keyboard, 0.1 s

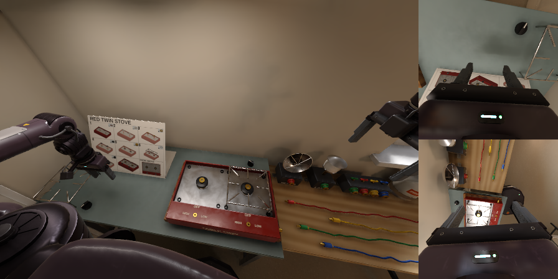R 412 277 224, 0 100 0, 8 0 -100, 110. L -463 555 333, 0 100 0, -99 0 11, 70. Base. Camera 694, 0 70 71, 100 0 0

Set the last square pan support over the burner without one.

L> a29 w1
